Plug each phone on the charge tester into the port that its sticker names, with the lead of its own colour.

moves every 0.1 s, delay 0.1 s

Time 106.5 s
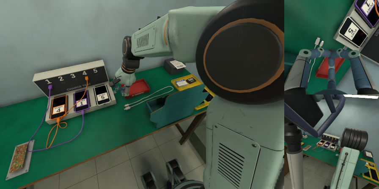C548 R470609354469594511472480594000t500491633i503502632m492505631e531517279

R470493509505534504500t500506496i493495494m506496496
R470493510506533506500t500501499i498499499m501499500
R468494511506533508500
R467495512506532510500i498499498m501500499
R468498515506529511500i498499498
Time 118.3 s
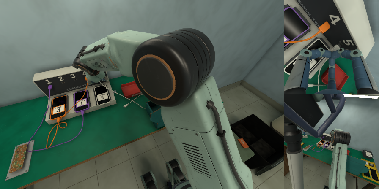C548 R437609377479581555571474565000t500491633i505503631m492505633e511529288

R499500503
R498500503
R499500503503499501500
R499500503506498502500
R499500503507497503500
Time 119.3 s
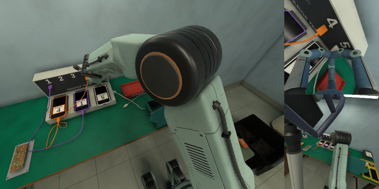C548 R436608380470570565569469565000t500491633i505503631m492505633e513528287

R498501507
R499501507
hold
hold
R499500502t500508495m511494492
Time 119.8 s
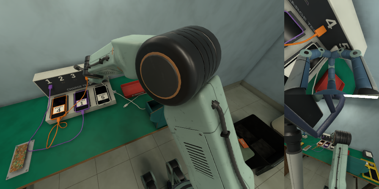C548 R436609381470569565569469565000t500491633i505503631m492504633e513528288

R499500500t500503497i498499497m506497495
R499500499t500495499i506503500m497502498
R500500498t500490500i511506501m492505499
R500498498t500490501i511506502m491505500
R501495497
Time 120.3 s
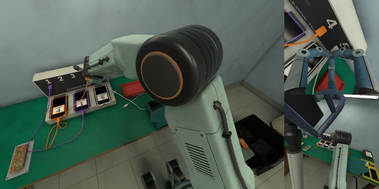C548 R436608380470569565569469565016t500483633i513507632m486508632e513528287

R502490495t500498500m497501501
R504484493
R505477490
R505475488
R503484492
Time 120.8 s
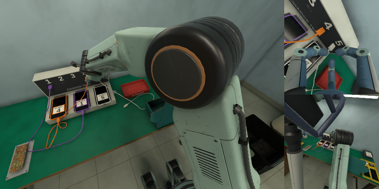C548 R438599375469569566569469565022t500481633i516509633m483509632e518523282

hold
hold
R500500500
hold
hold
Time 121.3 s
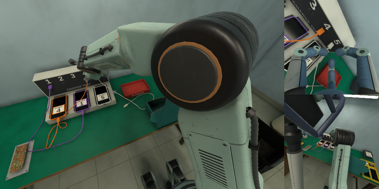C548 R438597375470569565569469565022t500481633i516509633m483509632e518522281

R500500500
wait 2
R509503496
R517506492500499499500
R521507490498493494500
R521508490497486488500
R521508491496480484500
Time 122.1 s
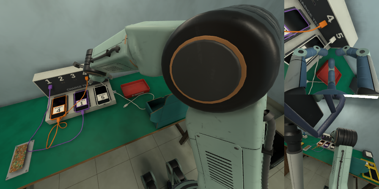C548 R445600371469572562562466571022t500481633i517509633m483509632e523519279

R521507491495477482500
R520507492494474482500
R518507492494472484500
R517506493494471485500
R517506493494471487500
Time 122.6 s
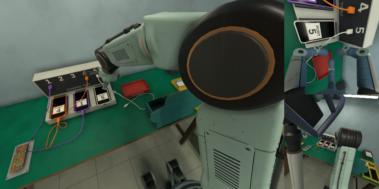C548 R456604366470587540512461591022t500481633i517509633m483509632e527519279

R516506494494470489500
R516507494494469490500
R516507494495469491500
R516507493495469493500
R516508493494469495500
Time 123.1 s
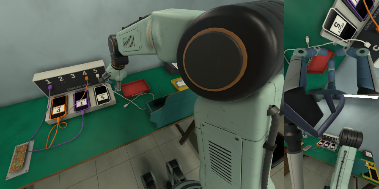C548 R465608361472595514454474585022t500481633i517509633m483509632e527521284

R516510494493469497500
R516513494493469499500
R515515495493470500500
R512516495494473501500
R510518496495476502500
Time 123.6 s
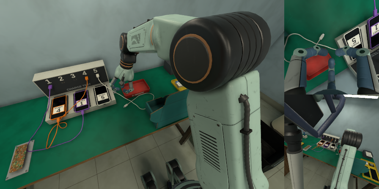C548 R473614357475596487414484548022t500481633i517509633m483509632e526527293

R508520498496481502500
R505521498497486502500
R502520499498493501500
R501516499
R500509500
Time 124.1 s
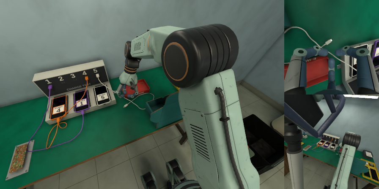C548 R476625355477594475405483525022t500481633i517509633m483509632e524532300

R500503500
hold
hold
R498505495503500498500
R496511489506500495500
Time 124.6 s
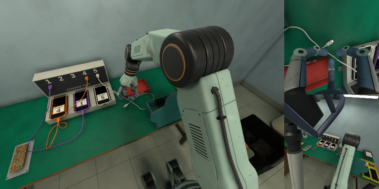C548 R476628355478595476405484525022t500481633i517509633m483509632e523531299

R495514487508500492500
R496517487509500491500
R496518489508500493500
R498517493505500496500
R499515496
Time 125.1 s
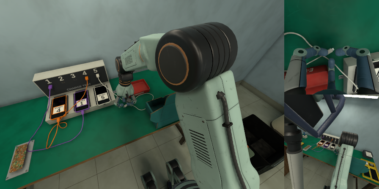C548 R474637349490599489403493523022t500481633i517509633m483509632e520529295

R500510499
R500505500
R500502500
hold
Rm501500500
hold
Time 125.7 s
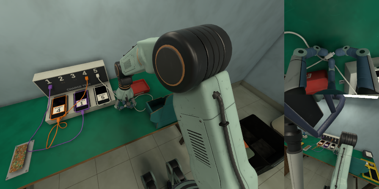C548 R474640349490599490403493523022t500481633i517509633m484510632e520530295

hold
Rm500499500
R500501500
hold
Rm500498500
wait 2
Rt500501499i498499499m501499499
Rt500503499i496498498m504498498
Rt500501500i499500500m501499500
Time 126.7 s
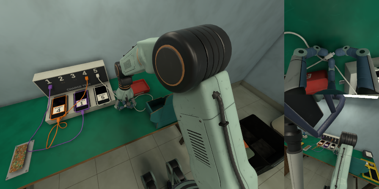C548 R474640349490599490403493523021t500481632i516509632m484509632e520530295

Rt500502499i497499498m503498498
Rt500503501i499499501m502499501
Rt500501500i499499500m501499500
Rt500501499i498498499m502498499
Rt500501500i499500500m500499500
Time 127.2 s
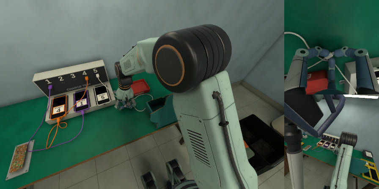C548 R474640349490599490403493524015t500484632i513508632m487508632e520530295

Rt500502499i497499499m503498499
Rt500500501i500500501m500499501
R500500498t500502499i498498499m503498499
R499500493500502500500
R498500489500504500500i498499499
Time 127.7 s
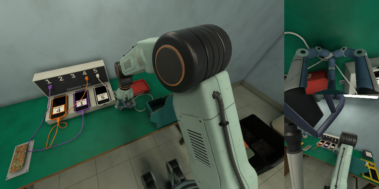C548 R474640348490599490403493524012t500485632i511506631m488508632e520529294

R498500488500504500500
R498501489500504500500m502497498
R498500489500504500500t500502499
R498500489500504500500
R498500488500504500500
